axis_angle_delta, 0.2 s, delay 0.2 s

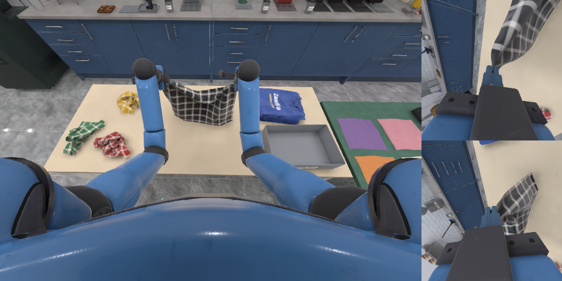R 679 -131 357, 64 -1 -77, -77 1 -64, 2. L 686 231 356, 63 -1 -77, -77 1 -63, 3. Base. Head 0 62. Camera 95 0 850, 47 0 -88, 0 -100 0

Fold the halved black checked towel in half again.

right position: 0.1 -0.1 0.3; rotation: 0.00 -0.69 -0.72 0.7; gripper: 0.4
left position: 0.1 0.0 0.3; rotation: -0.27 -0.92 -0.30 0.7; gripper: 0.4
base: 0.0 0.0 0.0
